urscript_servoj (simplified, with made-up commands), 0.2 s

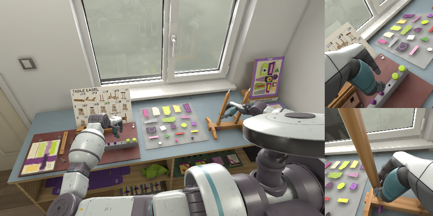R joints 65 61 -53 101 67 -34 54, 769 -256 149, 9 64 -76, 99 -12 2, 12, tips 21 41 153, 29 73 154, 6 72 155. L joints 51 67 -27 95 79 -58 -8, 714 480 161, -1 -7 -100, -92 39 -1, 12, tips 22 -35 153, 23 -81 155, 8 -54 93. Torso joints 477. Base. Camera -140 383 1112, 73 -16 -67, -19 -98 2
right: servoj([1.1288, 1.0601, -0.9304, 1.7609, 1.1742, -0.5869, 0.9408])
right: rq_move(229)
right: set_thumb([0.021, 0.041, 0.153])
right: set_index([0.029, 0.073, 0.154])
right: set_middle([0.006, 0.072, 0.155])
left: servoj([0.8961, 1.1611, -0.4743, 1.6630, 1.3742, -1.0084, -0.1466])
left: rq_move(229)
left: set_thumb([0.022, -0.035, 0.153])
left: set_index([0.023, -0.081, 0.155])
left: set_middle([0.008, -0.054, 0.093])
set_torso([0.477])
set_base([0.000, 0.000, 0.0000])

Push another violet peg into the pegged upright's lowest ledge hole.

right: servoj([1.1297, 1.0575, -0.9334, 1.7579, 1.1765, -0.5925, 0.9388])
right: rq_move(255)
right: set_thumb([0.030, 0.069, 0.143])
right: set_index([0.029, 0.051, 0.145])
right: set_middle([0.006, 0.068, 0.153])
left: servoj([0.8851, 1.1468, -0.4754, 1.5686, 1.4054, -0.9892, -0.2949])
